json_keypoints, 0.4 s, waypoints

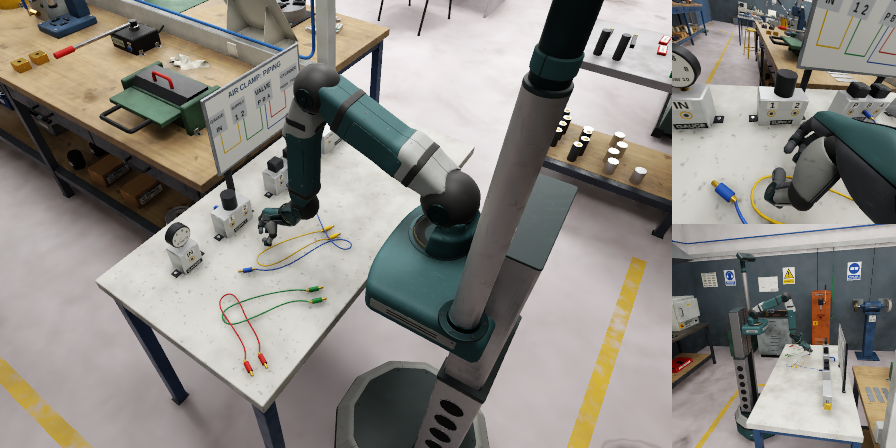R 568 30 74, 21 43 -88, 81 -58 -9, 14, tips 17 26 107, 17 68 108, 6 43 74. Base. Camera -120 683 1105, 38 -58 -72, -84 -55 0
{"arm": {"points": [543.7, -21.7, 179.8, 554.5, 39.6, 75.8, 582.1, 19.7, 72.6], "thumb": [16.8, 26.4, 106.5], "index": [17.1, 67.8, 108.0], "middle": [6.2, 43.3, 74.2]}, "base": [0.0, 0.0, 0.000]}

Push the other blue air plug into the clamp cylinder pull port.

{"arm": {"points": [535.0, 30.9, 157.3, 542.6, 90.4, 51.8, 573.7, 74.0, 50.7], "thumb": [16.6, 25.6, 106.7], "index": [17.2, 68.4, 107.3], "middle": [6.2, 43.6, 73.9]}}
